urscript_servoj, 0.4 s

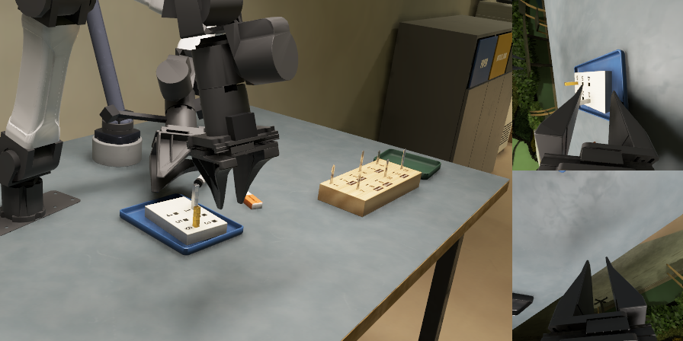R joints -3 14 84 63 90 33, 437 -297 139, 31 -2 -95, 56 81 16, 26. L joints 73 12 132 -16 108 111, 213 -148 57, 52 -62 -59, -47 37 -80, 46. Camera 793 -942 459, -42 84 -35, 87 48 10
servoj([-0.0554, 0.2488, 1.4734, 1.1080, 1.5721, 0.5683]) # right
rq_move(167) # right
servoj([1.2688, 0.2137, 2.3004, -0.2731, 1.8839, 1.9300]) # left
rq_move(100) # left

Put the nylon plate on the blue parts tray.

servoj([1.2985, 0.0741, 2.2177, -0.0981, 1.9100, 1.9499]) # left
